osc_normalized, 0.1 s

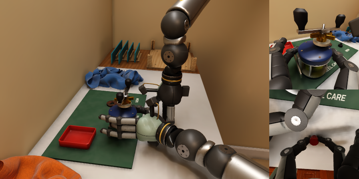R 451 -259 25, 1 1 -100, 18 -98 0, 20, tips 0 -20 145, 23 101 130, 0 18 146, -23 101 131. L 585 -214 69, 81 -58 -8, -58 -81 0, 80, tips 0 52 145, 23 -77 145, 0 -46 147, -23 -77 145. Base. Camera 486 369 447, 10 -89 -44, -99 -13 3

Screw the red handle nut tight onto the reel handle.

[0.000, 0.000, 0.000, 0.000, 0.000, 0.000, 0.93, 0.000, 0.000, 0.000, 0.000, 0.000, 0.000, 0.000, 0.012, 0.008, 0.000, -0.008, 0.008, 0.000, 0.000, 0.000, 0.000, 0.000, 0.000, -0.03, 0.000, 0.000, 0.000, 0.000, 0.000, 0.000, 0.000, 0.000, 0.000, 0.000, 0.000, 0.000, 0.000, 0.000, 0.000]
